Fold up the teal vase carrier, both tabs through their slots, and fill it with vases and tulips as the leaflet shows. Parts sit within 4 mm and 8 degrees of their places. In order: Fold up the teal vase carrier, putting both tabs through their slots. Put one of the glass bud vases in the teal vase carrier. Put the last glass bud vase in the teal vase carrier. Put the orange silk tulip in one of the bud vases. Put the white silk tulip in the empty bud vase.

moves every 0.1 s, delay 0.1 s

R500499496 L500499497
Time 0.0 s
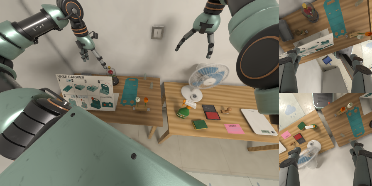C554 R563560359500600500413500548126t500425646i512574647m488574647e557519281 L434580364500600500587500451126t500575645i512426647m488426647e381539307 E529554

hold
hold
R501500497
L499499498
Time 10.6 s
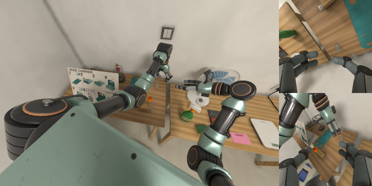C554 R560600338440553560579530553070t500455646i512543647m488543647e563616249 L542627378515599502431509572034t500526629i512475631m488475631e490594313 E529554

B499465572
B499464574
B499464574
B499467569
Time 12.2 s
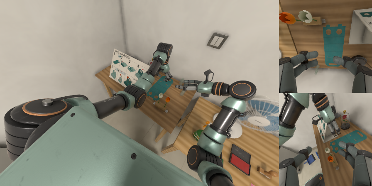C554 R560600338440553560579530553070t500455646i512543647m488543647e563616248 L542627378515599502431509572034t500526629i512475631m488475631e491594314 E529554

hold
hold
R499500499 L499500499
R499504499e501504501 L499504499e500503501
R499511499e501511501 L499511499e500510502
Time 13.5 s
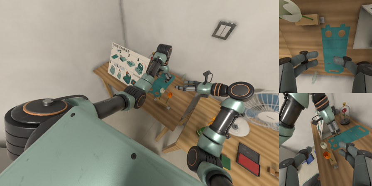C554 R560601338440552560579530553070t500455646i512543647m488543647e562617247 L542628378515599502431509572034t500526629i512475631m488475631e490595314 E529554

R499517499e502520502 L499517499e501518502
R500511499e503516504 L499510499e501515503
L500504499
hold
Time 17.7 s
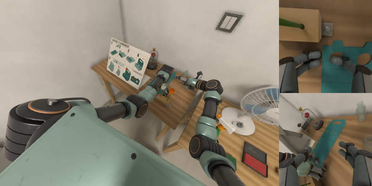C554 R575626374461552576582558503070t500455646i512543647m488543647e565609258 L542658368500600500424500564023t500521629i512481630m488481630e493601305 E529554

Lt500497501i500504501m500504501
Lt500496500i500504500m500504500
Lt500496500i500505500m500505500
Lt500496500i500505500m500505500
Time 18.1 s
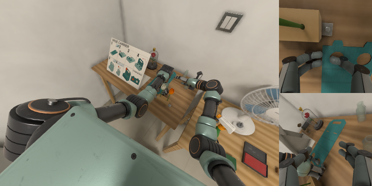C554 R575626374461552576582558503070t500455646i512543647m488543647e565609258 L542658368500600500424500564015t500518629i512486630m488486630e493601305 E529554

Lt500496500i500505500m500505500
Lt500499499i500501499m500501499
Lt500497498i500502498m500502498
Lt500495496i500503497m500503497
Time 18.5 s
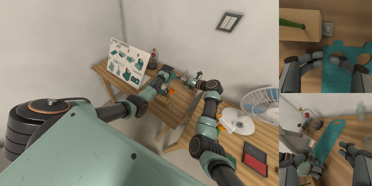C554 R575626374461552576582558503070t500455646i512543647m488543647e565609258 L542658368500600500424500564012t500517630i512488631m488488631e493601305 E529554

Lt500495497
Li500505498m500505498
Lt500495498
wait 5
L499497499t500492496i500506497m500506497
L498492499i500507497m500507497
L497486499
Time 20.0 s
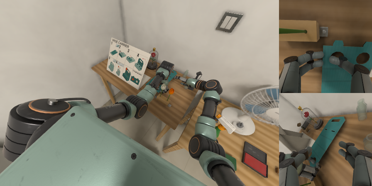C554 R573627373460553575581559502070t500455646i512543647m488543647e564609258 L540650368500600500426500568012t500517630i512488630m488488631e492602304 E529554

R494511500496501502500 L489487499500509500500
R496515502499503502500 L491489499500510500500
R499518504502504501500 L493491499500510500500
R502518505504505501500 L494492499500509501500
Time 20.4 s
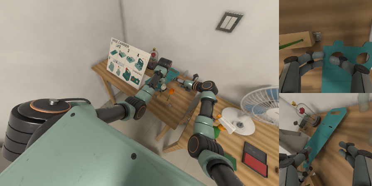C554 R572634374460555573579561498070t500455646i512543647m488543647e563609258 L536645367501600500437500578012t500517630i512488630m488488631e491604303 E529554

R503518505504505501500 L495493499500510501500
R504516505504505500500 L497493499500510500500
R503513505505505500500 L499494499500510500500
R502508503 L499494499500509500500
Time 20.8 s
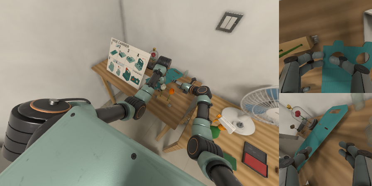C554 R573641377465550579578562496070t500455646i512543647m488543647e563610257 L534642367500600500449500586012t500517630i512488630m488488631e490604304 E529554

R501503501502502500500 L499495499500508500500
L499497499500505500500
L500498499500503500500
R499499499
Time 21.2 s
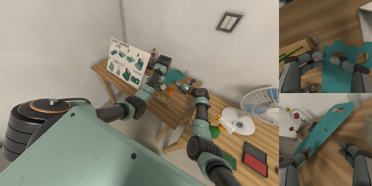C554 R574643378467548582578562495070t500455646i512543647m488543647e562610257 L534641367500600500458500591012t500517630i512488630m488488631e490604304 E529554

hold
hold
Lt500491494
R498498500 L499499500
R493498506501498501500 L496499503
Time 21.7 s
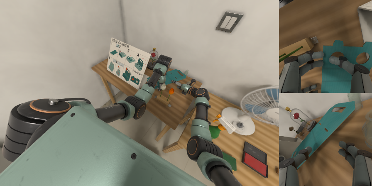C554 R574643378467548582578562495070t500455646i512543647m488543647e562610257 L534641367500600500459500591012t500517630i512488630m488488631e491603304 E529554

R487497514502497501500 L492499507
R486497520502498501500 L492499507500501499500
R488498522 L494499505
R490498522
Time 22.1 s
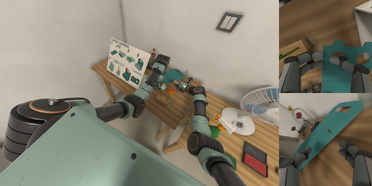C554 R569643384464545582577563499070t500455646i512543647m488543647e563606262 L532641370500600500459500591012t500517630i512488630m488488631e489603306 E529554

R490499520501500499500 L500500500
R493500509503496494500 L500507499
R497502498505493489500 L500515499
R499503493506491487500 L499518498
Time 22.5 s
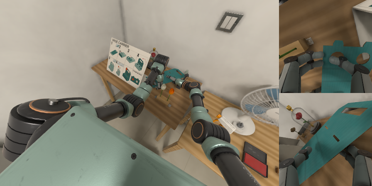C554 R566643392464545582580560502070t500455646i512543647m488543647e565595270 L531642371501600500459500591012t500517630i512488630m488488631e488604306 E529554

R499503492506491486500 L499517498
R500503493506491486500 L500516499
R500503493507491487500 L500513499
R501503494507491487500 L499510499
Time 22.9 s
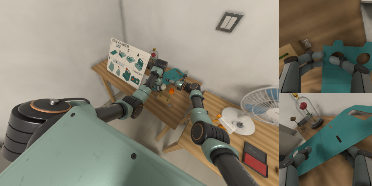C554 R566645390462545581590539521071t500455646i512543647m488543647e566597269 L532651371501600500459501591005t500513627i512491629m488491629e487605305 E529554

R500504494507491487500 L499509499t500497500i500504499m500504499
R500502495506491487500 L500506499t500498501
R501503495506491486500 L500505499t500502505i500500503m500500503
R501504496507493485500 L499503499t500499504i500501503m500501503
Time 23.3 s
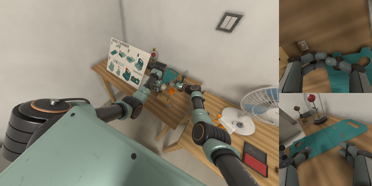C554 R566647388460545580592521534071t500455646i512543647m488543647e566597268 L531655370500600500459501591000t500508625i512495627m488495628e486606305 E529554

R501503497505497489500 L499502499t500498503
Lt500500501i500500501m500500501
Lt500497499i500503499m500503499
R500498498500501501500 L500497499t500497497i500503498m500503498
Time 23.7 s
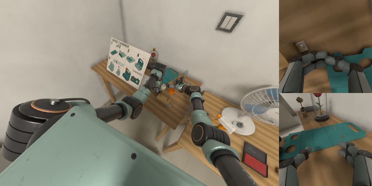C554 R567649388462546580591505541071t500455646i512543647m488543647e566599268 L531656371501600500459500591000t500508630i512496631m488496631e486606305 E529554

R501496495497504506500 L502491501t500502499i500497499m500497499
R502494493495507511500 L505485504500498500500t500513501i500485501m500485501
R503493492495507513500 L507483506500494500500t500519502i500480501m500480501
R503494493494508513500 L509485507500491500500i500483501m500483501
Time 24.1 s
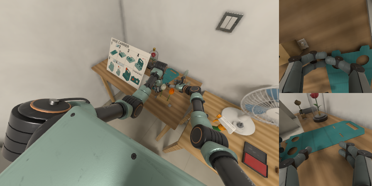C554 R567648386462545581593517534071t500455646i512543647m488543647e565602265 L533652372501600500457500590008t500514629i512489630m488489630e488603307 E529554

R503494493494508513500 L511487509500490500500i500490500m500490500
R502494493494508513500 L512489510500490500500
R503494493494508513500 L512491510501490500500t500501499
R503494493495508513500 L510493508501492500500
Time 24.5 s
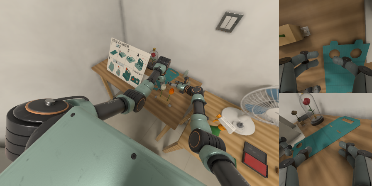C554 R569646384463546581590538520071t500455646i512543647m488543647e563606262 L538647376500600500444500583033t500526630i512476631m488476631e491595313 E529554

R503494493495508513500 L506495505500495500500
R503494493494508513500 L503497502500497500500
R503494493494507512500
R502495494495506510500
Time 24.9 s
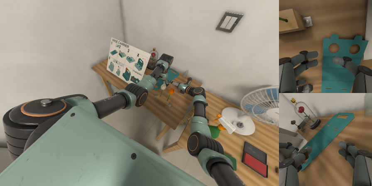C554 R570644381464545582584554507071t500455646i512543647m488543647e563608260 L540646379500600500438500579033t500526629i512475631m488475631e492591315 E529554

R501496496497504506500
R500497498499502503500
hold
hold
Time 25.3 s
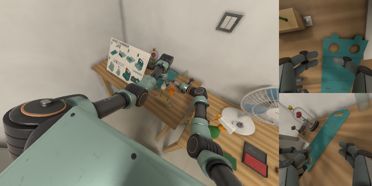C554 R571643380464546581578563499071t500455646i512543647m488543647e562609258 L540646379500600500438500579033t500526629i512475631m488475631e493592315 E529554

L495508495
L492518492500501500500
L493521494
L497518497
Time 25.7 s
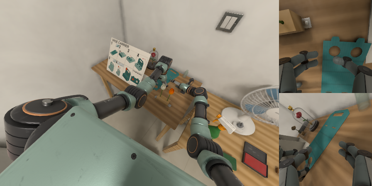C554 R571643380464546582578563499071t500455646i512543647m488543647e562609258 L539650377500600500439500579033t500526629i512475631m488475631e491595313 E529554

L499513499
L500510499
L499506499
L499502499
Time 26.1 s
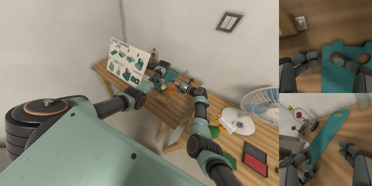C554 R571643380464546582578563499071t500455646i512543647m488543647e562609258 L538657377500600500439500579033t500526629i512475631m488475631e491596313 E529554

L499501499
hold
hold
Lt500495501i500504501m500504501
Lt500494500
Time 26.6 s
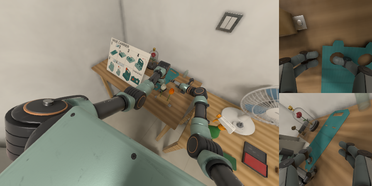C554 R571643380464546582578563499071t500455646i512543647m488543647e562609259 L539658377500600500439500579033t500526629i512476630m488476630e491595313 E529554

L499500499i500505500m500505500
Lt500497500i500505500m500505500
Li500505500m500505500
Lt500498500i500505500m500505500
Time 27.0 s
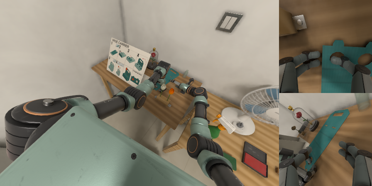C554 R571643380464546582578563499071t500455646i512543647m488543647e562609258 L539658377500600500439500579022t500520629i512481630m488481630e491595313 E529554

Lt500497500i500505500m500505500
Lt500497500i500505500m500505500
Lt500496500i500505500m500505500
Lt500501500i500500501m500500501
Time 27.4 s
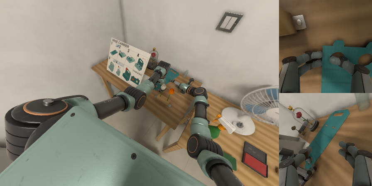C554 R571643380464546582578563499071t500455646i512543647m488543647e562609258 L539658377500600500439500579013t500517629i512487630m488487630e491595313 E529554

Lt500499499i500500499m500501499
Lt500498498i500501499m500502499
hold
Lt500497499i500502499
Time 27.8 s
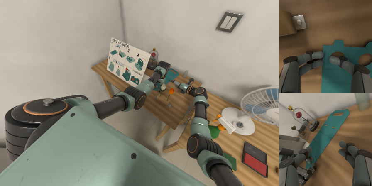C554 R571643380464546582578563499071t500455646i512543647m488543647e562609258 L539658377500600500439500579013t500517629i512488630m488488630e491595313 E529554

Lm500503499
hold
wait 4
L499496499
L499492498
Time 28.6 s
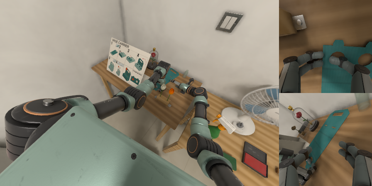C554 R571643380464546582578563499071t500455646i512543647m488543647e562609258 L538658377500600500439500579012t500517629i512488630m488488630e491596313 E529554

L498488498t500496499i500503500
L497485497
L495482495500501500500
L493480492500503500500
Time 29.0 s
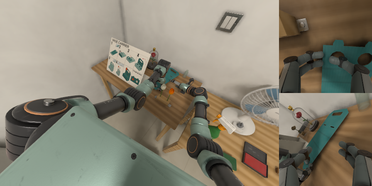C554 R571643380464546582578563499071t500455646i512543647m488543647e562609258 L538654377500600500439500579012t500517630i512488631m488488630e490597312 E529554

L490480490500506500500
L488481489500508500500
L489484490500510500500
L491487492500510500500
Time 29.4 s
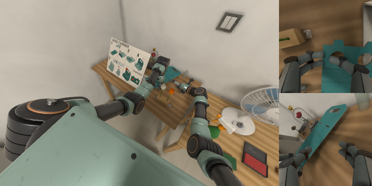C554 R571643380464546582578563499071t500455646i512543647m488543647e562609258 L533645373500600500447500585012t500517630i512488631m488488631e489602307 E529554

L494490495500509501500
L497492497500508501500
L499494498500506500500
hold
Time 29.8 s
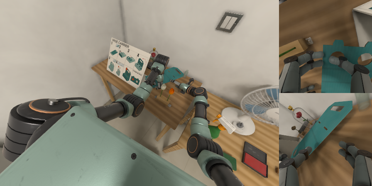C554 R571643380464546582578563499071t500455646i512543647m488543647e562609258 L531641371500600500458500591012t500517630i512488631m488488631e488603307 E529554

hold
hold
R494497510
R488496522
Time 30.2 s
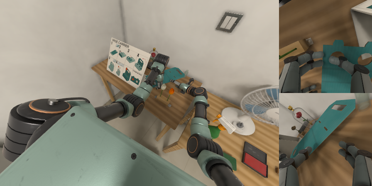C554 R570643382464546582578563499071t500455646i512543647m488543647e562608260 L531641371500600500460500592012t500517630i512488631m488488631e488603307 E529554

R485494527
R487496524500500499500 L500501499
R492498512503496494500 L500507499501500498500
R497502499505493489500 L499515498502500497500
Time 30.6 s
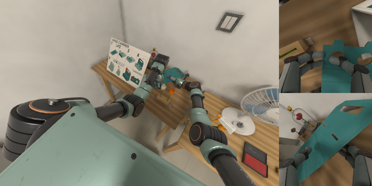C554 R566641392464546582579562500071t500455646i512543647m488543647e564598268 L531641371500600500460500592012t500517630i512488631m488488631e489603306 E529554

R499504493507491487500 L499518498502500495500
R499504492507491487500 L499517498503500493500
R499505493506491486500 L498515499503500493500
R499505494506491486500 L498514499503501494500
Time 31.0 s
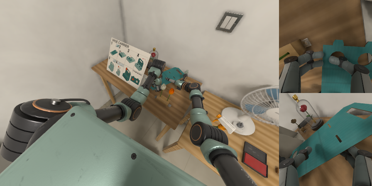C554 R565644390462545581588545516071t500455646i512543647m488543647e564598268 L531649371508600504460500592012t500517630i512488631m488488630e485608303 E529554

R500504494507491487500 L499511499503501495500
R501504494506491487500 L500509499502500496500
R502505495506490487500 L500506499
R502504496507491487500 L500504499500500501500
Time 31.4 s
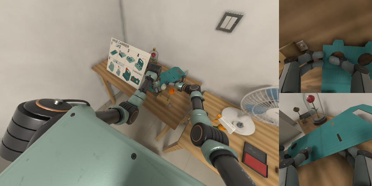C554 R565647388460545580592521534071t500455646i512543647m488543647e566598268 L531654371515599507460500592012t500517630i512488631m488488630e481612300 E529554

R501505496507494485500 L500503499498500503500
R501505497507496483500 L500502500498500505500
R500504497507497484500t500501500 L500501500498500507500
R501505497507497484500 L500501499497500507500
